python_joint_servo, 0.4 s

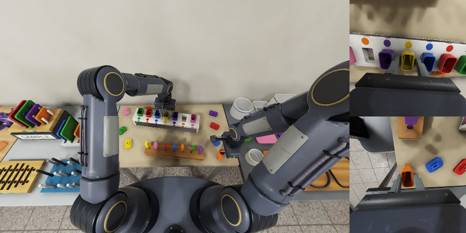R joints -7 23 -21 136 -33 21 108, 299 -256 79, 0 0 -100, 100 2 0, 31. L joints -17 56 2 80 -26 53 26, 535 43 89, 0 0 -100, 16 99 0, 44. Torso joints 524. Base. Camera 46 -2 748, 58 -1 -81, -1 -100 0
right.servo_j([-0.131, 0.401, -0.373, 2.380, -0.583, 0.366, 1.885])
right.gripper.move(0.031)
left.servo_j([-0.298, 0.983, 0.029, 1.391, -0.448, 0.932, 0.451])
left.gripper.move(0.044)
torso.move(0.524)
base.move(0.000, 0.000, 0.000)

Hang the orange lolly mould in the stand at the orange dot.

right.servo_j([-0.150, 0.260, -0.306, 2.352, -0.529, 0.554, 1.784])
right.gripper.move(0.022)
left.servo_j([-0.299, 0.905, 0.046, 1.392, -0.435, 1.012, 0.405])
left.gripper.move(0.026)
